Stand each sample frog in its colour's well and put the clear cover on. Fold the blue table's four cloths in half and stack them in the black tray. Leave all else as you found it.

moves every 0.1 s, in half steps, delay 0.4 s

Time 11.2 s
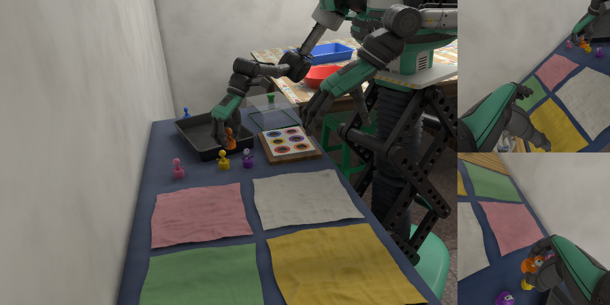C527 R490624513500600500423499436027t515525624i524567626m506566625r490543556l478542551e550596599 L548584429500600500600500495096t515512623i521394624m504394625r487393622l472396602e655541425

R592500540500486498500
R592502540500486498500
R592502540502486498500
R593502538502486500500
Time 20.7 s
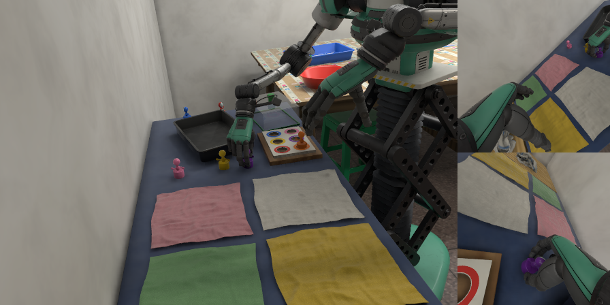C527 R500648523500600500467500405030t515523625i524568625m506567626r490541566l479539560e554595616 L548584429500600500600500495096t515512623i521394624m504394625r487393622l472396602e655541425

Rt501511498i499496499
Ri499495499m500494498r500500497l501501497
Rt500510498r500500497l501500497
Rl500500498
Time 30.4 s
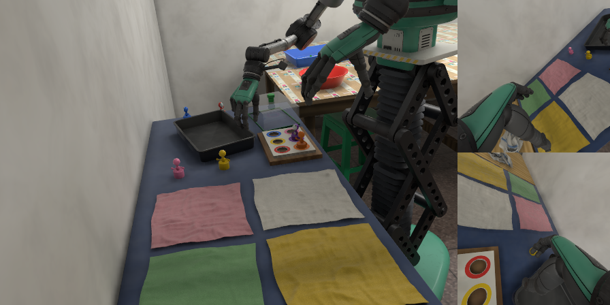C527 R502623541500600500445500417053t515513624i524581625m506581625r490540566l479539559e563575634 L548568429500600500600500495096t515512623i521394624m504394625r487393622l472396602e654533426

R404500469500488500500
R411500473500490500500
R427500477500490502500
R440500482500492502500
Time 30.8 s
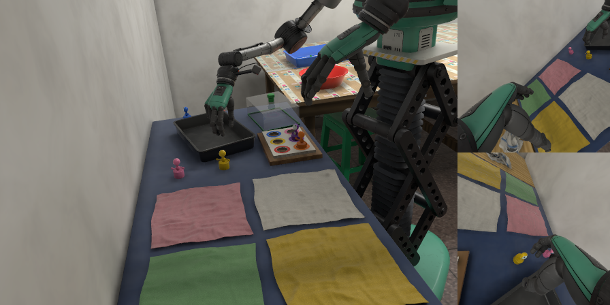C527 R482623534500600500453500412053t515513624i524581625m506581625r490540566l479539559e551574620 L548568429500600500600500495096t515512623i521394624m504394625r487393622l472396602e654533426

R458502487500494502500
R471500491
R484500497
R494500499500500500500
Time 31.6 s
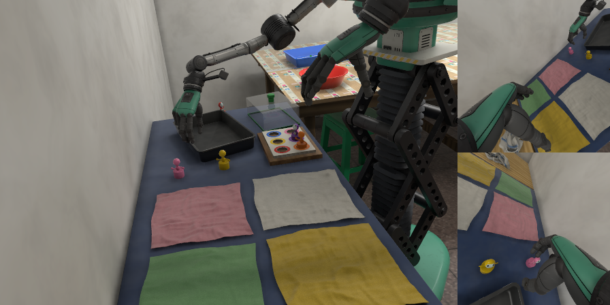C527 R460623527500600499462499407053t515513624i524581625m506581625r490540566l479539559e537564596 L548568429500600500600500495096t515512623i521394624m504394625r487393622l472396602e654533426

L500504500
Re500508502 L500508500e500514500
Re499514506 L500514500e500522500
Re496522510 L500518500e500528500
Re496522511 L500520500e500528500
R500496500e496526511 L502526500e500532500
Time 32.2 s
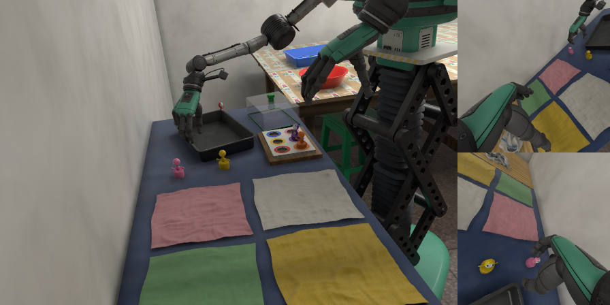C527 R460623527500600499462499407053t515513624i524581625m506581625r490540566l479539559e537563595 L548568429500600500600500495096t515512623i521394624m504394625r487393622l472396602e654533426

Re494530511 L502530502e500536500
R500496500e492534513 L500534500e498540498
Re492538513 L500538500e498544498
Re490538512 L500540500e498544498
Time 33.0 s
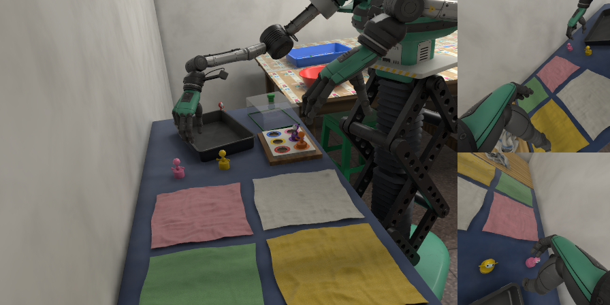C527 R460623527500600500462500407053t515513624i524581625m506581625r490540566l479539559e535574599 L548579429500600500600500495096t515512623i521394624m504394625r487393622l472396602e654545426

Re486540508 L500546500e501544496
Re486540508 L500548500e501544496
Re485538507 L500548500e501542496
Re485538506 L502548500e501542496
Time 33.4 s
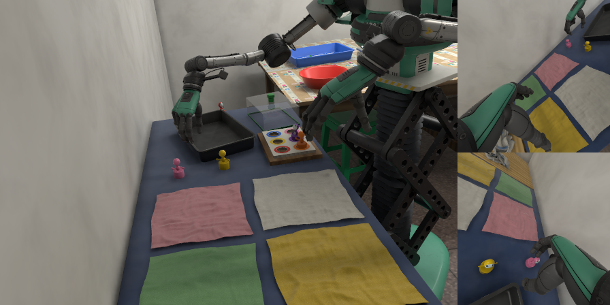C527 R460622527500600499462499407053t515513624i524581625m506581625r490540566l479539559e533581602 L548588429500600500600500495096t515512623i521394624m504394625r487393622l472396602e654554426

R500498498e485538504 L502544500502500500500e501540496
Re483538503 L500542500e501538496
Re483538503 L500540500e499536494
R500500500e483540503 L500536500e499536494
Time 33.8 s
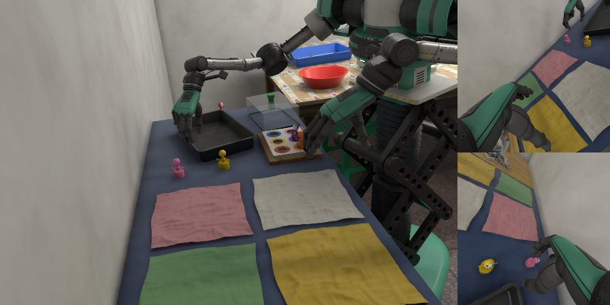C527 R460622527500600500462500407053t515513624i524581625m506581625r490540566l479539559e530589603 L547598429500600500600500495096t515512623i521394624m504394625r487393622l472396602e654563425

Re484538501 L500532500e501532494
Re486530502 L500530500e501526496
Re488524500 L502524500e501518496
R500500500e492518501 L502520500e502514498
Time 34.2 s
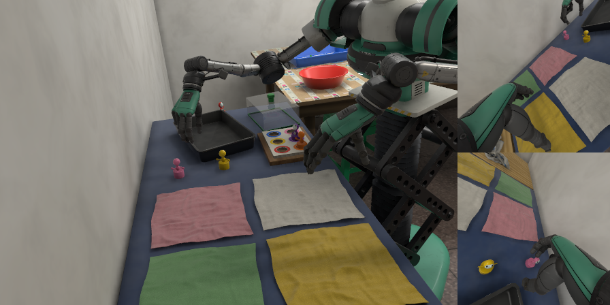C527 R460622527500600500462500407053t515513624i524581625m506581625r490540566l479539559e527597604 L548607429500600500600500495096t515512623i521394624m504394625r487393622l472396602e654571424

Re494516499 L502518500e500512498
L500512500e502506498
Le500506500
R500502500
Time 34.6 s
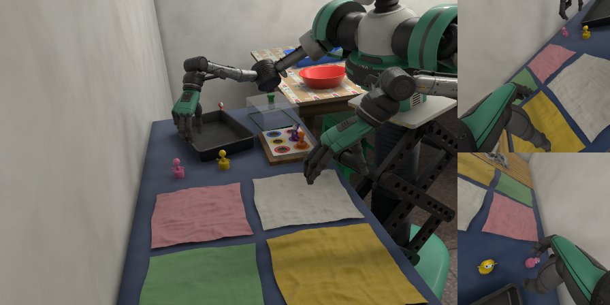C527 R460622527500600500462500407053t515513624i524581625m506581625r490540566l479539559e524604605 L547613429500600500600500495096t515512623i521394624m504394625r487393622l472396602e655576423

hold
hold
hold
R493504495
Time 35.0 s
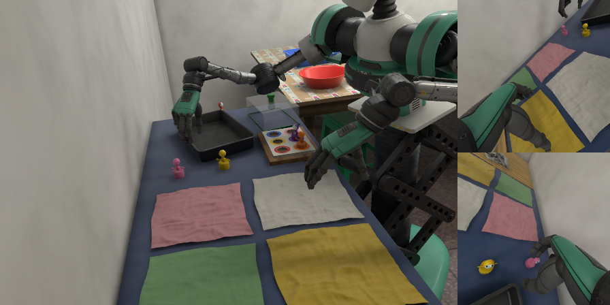C527 R460623527500600500462500407053t515513624i524581625m506581625r490540566l479539559e523606604 L548615429500600500600500495096t515512623i521394624m504394625r487393622l472396602e655578423

R484504489
R471506483
R459508477
R449516469
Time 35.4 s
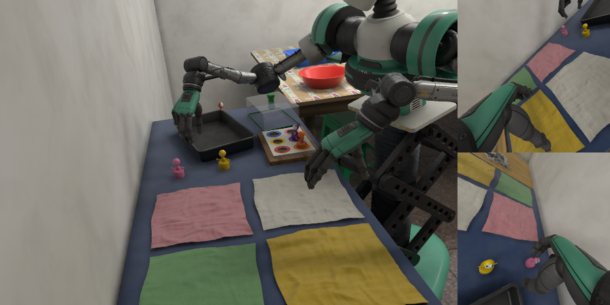C527 R460623527500600500462500407053t515513624i524581625m506581625r490540566l479539559e523606604 L548615429500600500600500495096t515512623i521394624m504394625r487393622l472396602e655578423

R441522465
R446542470
R461558479
R479568490
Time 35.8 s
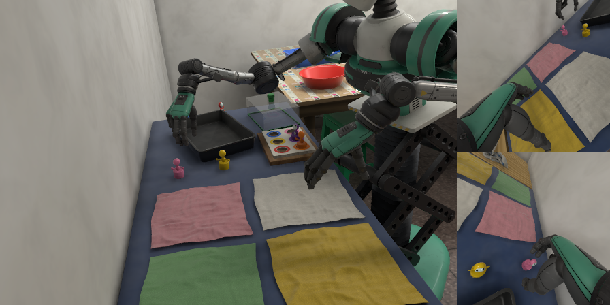C527 R455624524500600500462500407053t515513624i524581625m506581625r490540566l479539559e521603599 L548615429500600500600500495096t515512623i521394624m504394625r487393622l472396602e655578423

R492564497
R498558500
R500550500
R500540500
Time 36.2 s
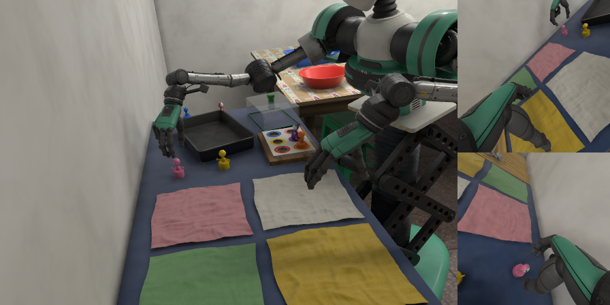C527 R444631518501600500463500407053t515513624i524581625m506581625r490540566l479539559e518599588 L548615429500600500600500495096t515512623i521394624m504394625r487393622l472396602e655578423

R502532500
R502524500
R500516500
hold
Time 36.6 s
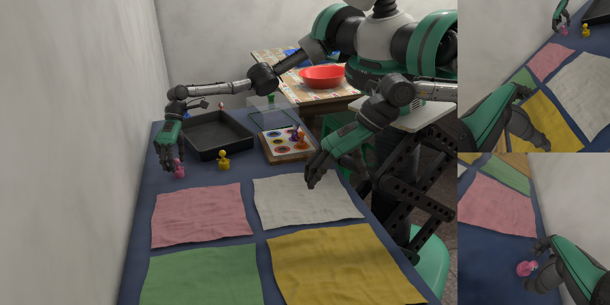C527 R443642518500600500462500407053t515513624i524581625m506581625r490540566l479539559e520601586 L548615429500600500600500495096t515512623i521394624m504394625r487393622l472396602e655578423

hold
R502500502
hold
hold
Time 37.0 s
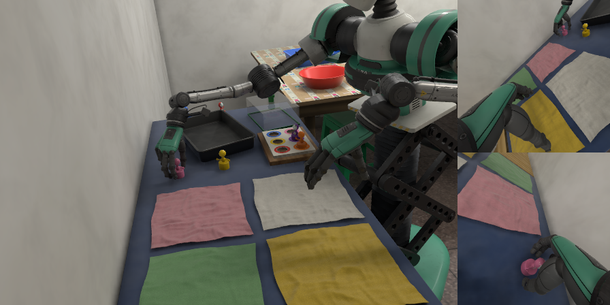C527 R443648517500600500462500407053t515513624i524581625m506581625r490540566l479539559e521603585 L548615429500600500600500495096t515512623i521394624m504394625r487393622l472396602e655578423

Rt500505500i500495500m500495500
hold
Rt500505500i500495500m500495500
Rt500505500i500496500m500495500
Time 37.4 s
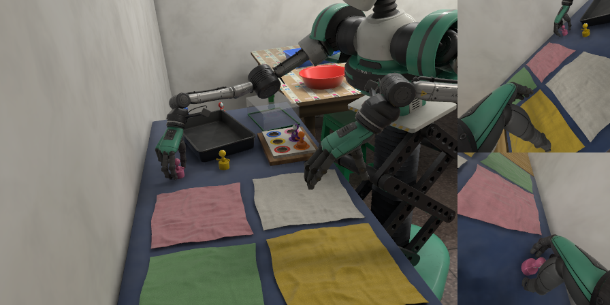C527 R443648518500600500462500407053t515513624i524581625m506581625r490540566l479539559e521603586 L548615429500600500600500495096t515512623i521394624m504394625r487393622l472396602e655578423

Ri500496500m500495500
Rt500504500i500496500m501495500
Rt500504500i500496500m501495500
Rt500505500i500496500m500495500
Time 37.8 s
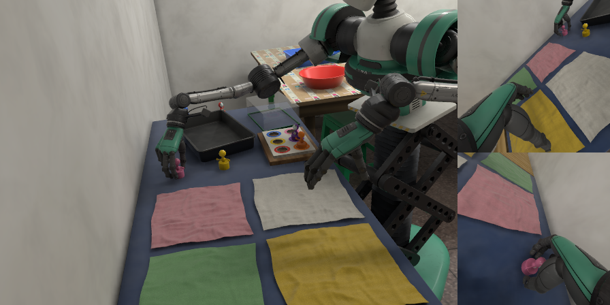C527 R443648518500600500462500407044t515517625i524576625m506576625r490540566l479539559e521603586 L548615429500600500600500495096t515512623i521394624m504394625r487393622l472396602e655578423

Rt500505500i500496500m500495500
Rt500500499i500496501m500499500
Ri500496500
R500500500i500494500m500500499
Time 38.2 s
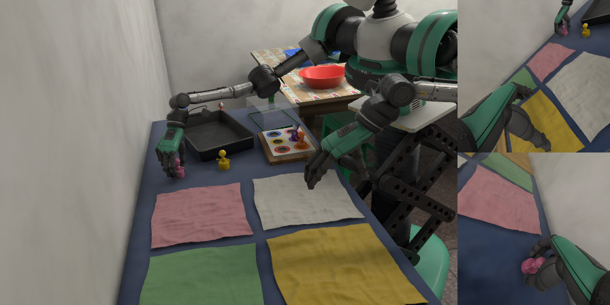C527 R443648518500600500462500407033t515522625i524571625m507569625r490540566l479539559e521603586 L548615429500600500600500495096t515512623i521394624m504394625r487393622l472396602e655578423

Rt500506500i500498500m500497499
Rt501512498i499497499m500494498r500500498l500501498
Ri499498499m500495499r500500497l501500497
Rt501511498i499496499r500500497l501500497
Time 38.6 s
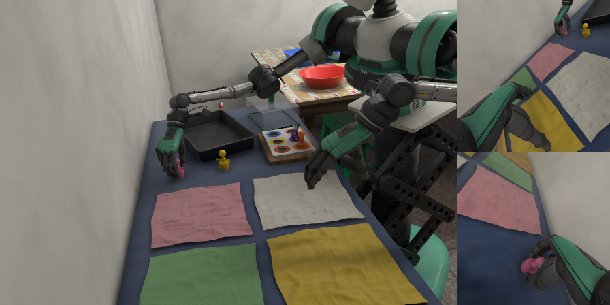C527 R443648518500600500462500407030t515522624i524567626m507568626r490540566l479539559e521603586 L548615429500600500600500495096t515512623i521394624m504394625r487393622l472396602e655578423

Rt501511498i499495498m499494498r500500497l501501497
Rr500500497l500500498
Rr500500497l500500498
Rt501512498r500500497l500500498
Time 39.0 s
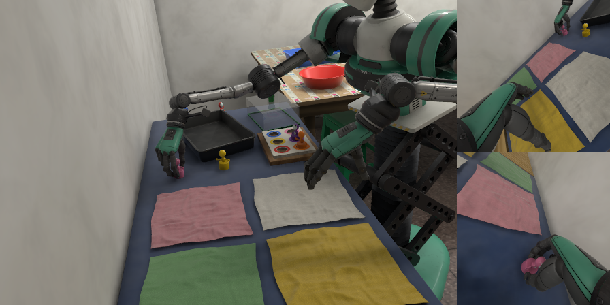C527 R443648518500600500462500407028t515524624i524566626m507567625r490540564l479539558e521603586 L548615429500600500600500495096t515512623i521394624m504394625r487393622l472396602e655578423

Rl500501498
R500498500i500494499m500494498r500501498l500501498
R500490500r500501498
R500480500t501513497l500501499
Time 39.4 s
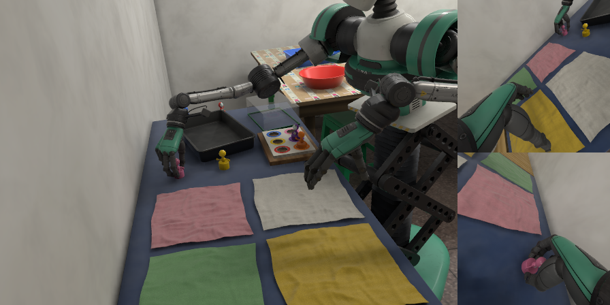C527 R443648518500600500462500407027t515524624i523566625m506566625r490540560l479539555e521603586 L548615429500600500600500495096t515512623i521394624m504394625r487393622l472396602e655578423

R500464500m500493498r499501499l500501499
R500452500
R504436503r500501499
R511428508
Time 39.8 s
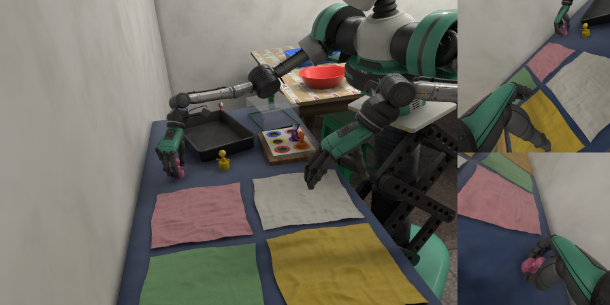C527 R443648518500600500462500407027t515524625i524566625m506566625r490541558l479541552e521603586 L548615429500600500600500495096t515512623i521394624m504394625r487393622l472396602e655578423

R529430521500502500500t500514497i499493498r500502499
R548442537500506500500
R565464548500508498500t501515496m500492497
R568482552500506498500e522532585
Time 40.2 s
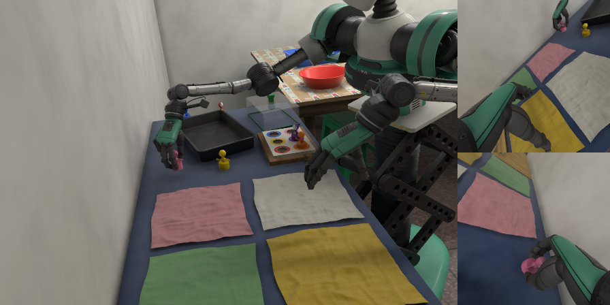C527 R443639518500600500462500407027t515524624i524566626m506566625r490542557l478542551e520601587 L548615429500600500600500495096t515512623i521394624m504394625r487393622l472396602e655578423

R563494547502506498500
R552498539
R538498527500502498500
R525500519500502498500
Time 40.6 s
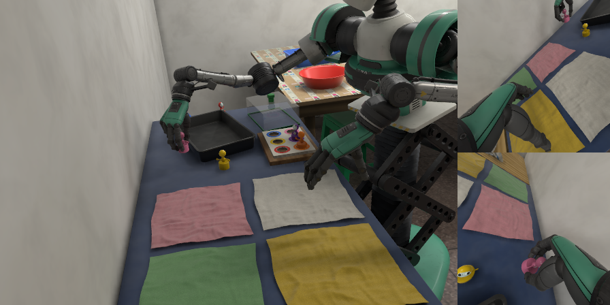C527 R452627524499600500459499409027t515524624i524566625m506566625r490543556l478542551e521605598 L548615429500600500600500495096t515512623i521394624m504394625r487393622l472396602e655578423

R513500508
hold
hold
R500500500
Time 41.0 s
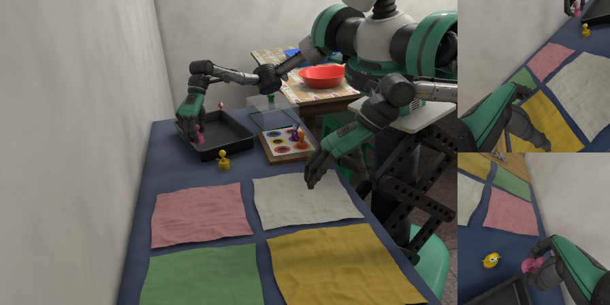C527 R462626532499600500457500410027t515524624i524566625m506566625r490543556l478542551e526609610 L548615429500600500600500495096t515512623i521394624m504394625r487393622l472396602e655578423

R500502500 L502496500
Re504496501 L502492500e502494500
Re508492501 L502486500e502492502
Re510486502 L500480500498500502500e500492502
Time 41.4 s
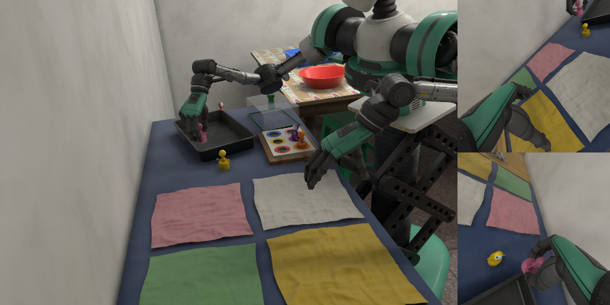C527 R464626533500600501456501410027t515524624i524566625m506566625r490543556l478542551e526609612 L548615429500600500600500495096t515512623i521394624m504394625r487393622l472396602e655578423

R502502502e512482502 L502478500e499490504
Re514478500 L500474502e497488504
Re514474500 L500468500e497484504
Re514472498 L500466500e497482504
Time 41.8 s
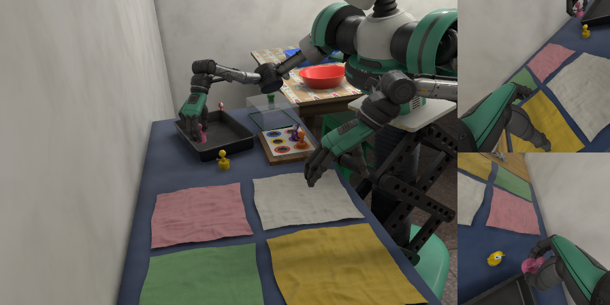C527 R464627533500600501456501410027t515524624i524566625m506566625r490543556l478542551e527608612 L548613429500600500600500495096t515512623i521394624m504394625r487393622l472396602e655577423

Re516470499 L502464500e497480506
R500502500e516466499 L500460500e497476506
Re517464497 L500456500e497472506
Re517464497 L500454500e497470506
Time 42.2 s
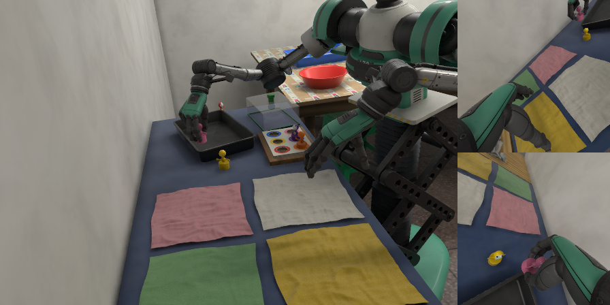C527 R464627533500600501456501410027t515524624i524566625m506566625r490543556l478542551e529604612 L548608429499600499600500495096t515512623i521394624m504394625r487393622l472396602e655575424

Re517464495 L500454502e497468506
Re515464494 L500454502e495468505
Re515464494 L500452500e495468505
Re513464494 L500452500e495466505
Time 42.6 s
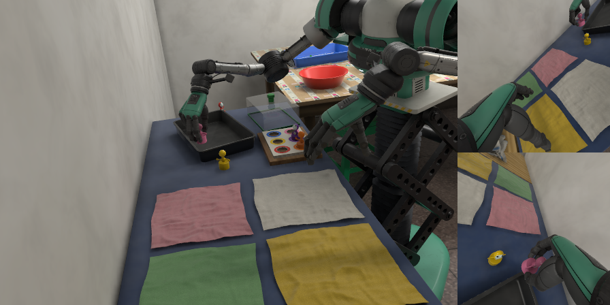C527 R464627533500600501456501410027t515524624i524566625m506566625r490543556l478542551e532597611 L548599429500600499600500495096t515512623i521394624m504394625r487393622l472396602e654570425

Re513464494 L500452500e495466505
Re513464494 L500458500e497466506
R500498502e512464492 L500458500e497466506
Re512464490 L500460500e497464506
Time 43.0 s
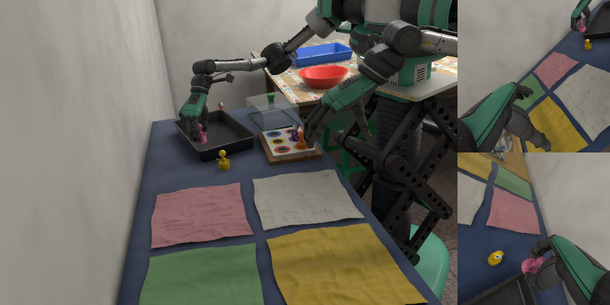C527 R464627533500600500456501410027t515524624i524566625m506566625r490543556l478542551e535590610 L548590429500600499600500495096t515512623i521394624m504394625r487393622l472396602e653564426

Re512462490 L500458500e499462506
Re510460490 L500462500e499462506
R502500500e510460488 L500464500e499462506
R502500500e510462488 L500468500e501464504
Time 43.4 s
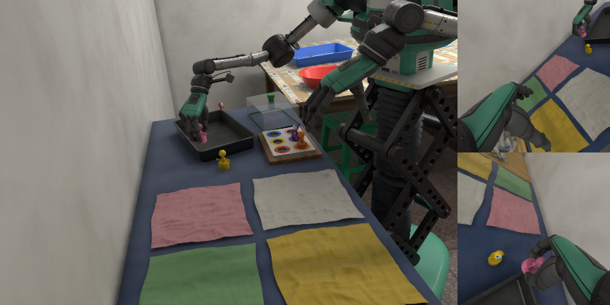C527 R464627533500600500456501410027t515524624i524566625m506566625r490543556l478542551e537583608 L548581429500600500600500495096t515512623i521394624m504394625r487393622l472396602e652557427

Re508468489 L500470500e499468504
Rt502514497i498493498e506476491 L502476502e500476502
Re503482494 L500482502e498484502
R500496500e503486496 L500484500e498488502
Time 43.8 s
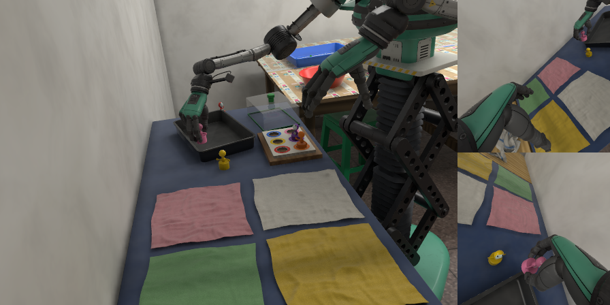C527 R464627533500600500456501410027t515524624i524566625m506566625r490543556l478542551e539575606 L548573429500600500600500495096t515512623i521394624m504394625r487393622l472396602e652550428

Re503490496 L500488500e498494502
hold
hold
hold
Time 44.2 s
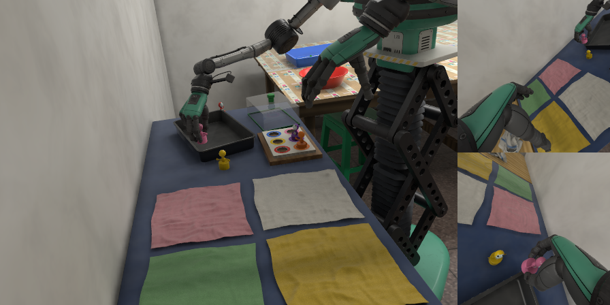C527 R464627533500600500456500410027t516524624i523566625m506566625r490543556l478542551e540569604 L548569429500600499600500495096t515512623i521394624m504394625r487393622l472396602e652544428

hold
R500498502
R507498505
R519498509
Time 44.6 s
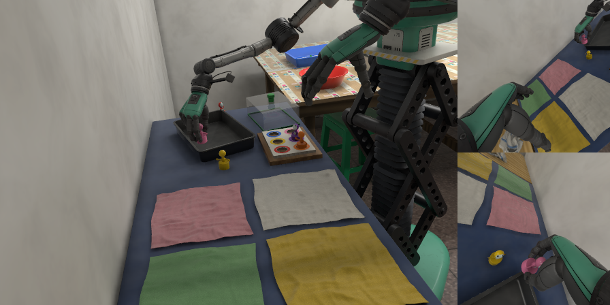C527 R464627533500600500456500410027t516524624i523566625m506566625r490543556l478542551e541568603 L548568429500600500600500495096t515512623i521394624m504394625r487393622l472396602e652544429

R532498516500502500500
R543498522500504500500
R558500528500506500500
R569500534500506500500
R582502541500506500500
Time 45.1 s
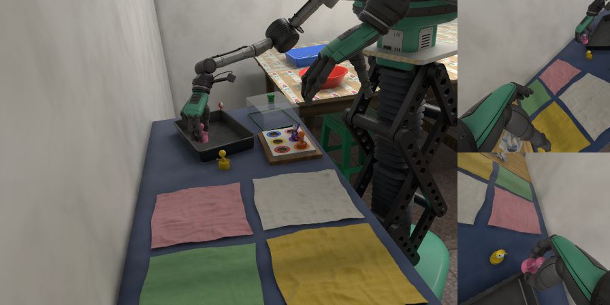C527 R466627534500600500456500410027t516524624i523566625m506566625r490543556l478542551e542569605 L548568429500600499600500495096t515512623i521394624m504394625r487393622l472396602e652544429

R590500544500506500500t500515496
R594502545500506500500
R594500545500508500500
R594502545500508500500
